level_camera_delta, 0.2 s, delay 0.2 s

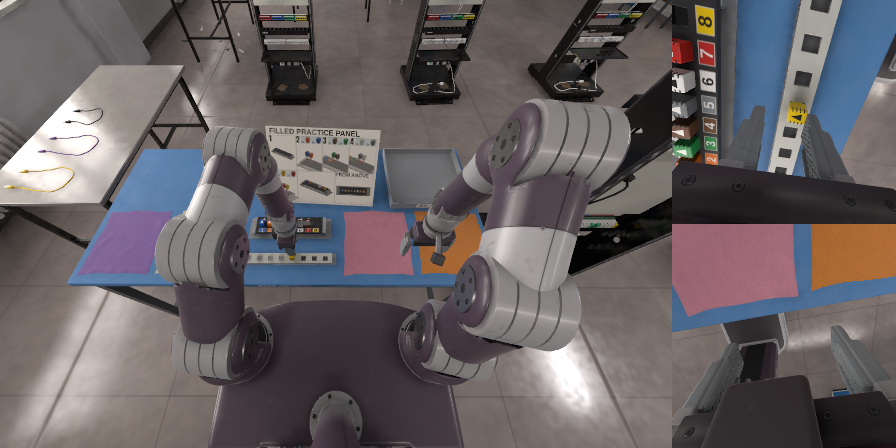R 246 653 308, 0 100 -1, 100 0 0, 94. L -153 778 383, 0 100 1, -1 1 -100, 40. Base. Camera 854, 0 85 52, 100 0 0

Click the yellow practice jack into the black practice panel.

R500500500 L493534483499500500500 B500500500
